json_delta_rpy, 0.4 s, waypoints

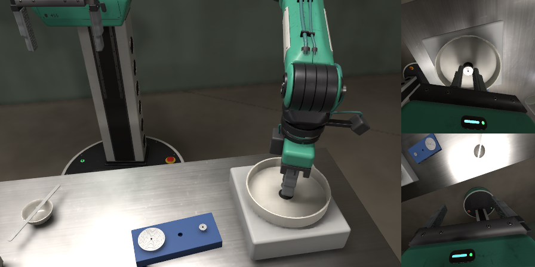R 569 106 315, 0 0 -100, 0 -100 0, 110. L 710 511 96, 0 -1 -100, 97 -24 0, 24. Camera 1177 342 589, -78 1 -62, 1 100 0

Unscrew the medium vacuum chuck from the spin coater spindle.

{"right": {"position": {"x": 0.0, "y": -0.2, "z": -0.5}, "rotation": {"roll": 0.1, "pitch": -0.1, "yaw": 0.0}}, "left": {"position": {"x": 0.2, "y": 0.7, "z": 0.4}, "rotation": {"roll": 0.7, "pitch": 0.5, "yaw": 53.0}, "grip": 0.00}}
